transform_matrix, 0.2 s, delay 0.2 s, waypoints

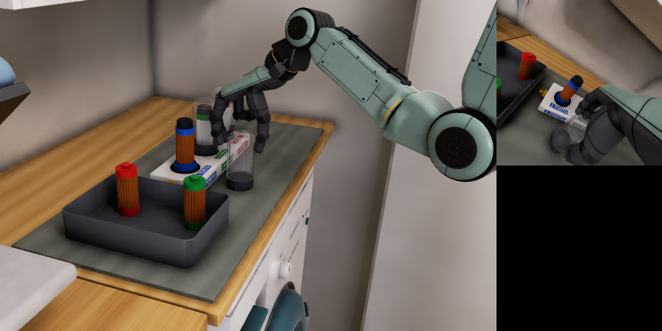R 585 -18 112, 0 0 -100, 98 18 0, 67, tips 20 13 149, 31 99 150, 8 99 150, -13 48 79. Camera -35 692 474, 59 -70 -41, -75 -66 4
matrix: -0.179 0.984 -0.002 0.585 0.984 0.179 0.005 -0.018 0.005 -0.001 -1.000 0.112; gripper: 0.067; thumb: 0.020 0.013 0.149; index: 0.031 0.099 0.150; middle: 0.008 0.099 0.150; ring: -0.013 0.048 0.079

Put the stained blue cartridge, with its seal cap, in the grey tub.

matrix: -0.179 0.984 -0.002 0.585 0.984 0.179 0.004 -0.018 0.005 -0.001 -1.000 0.134; gripper: 0.068; middle: 0.008 0.100 0.150
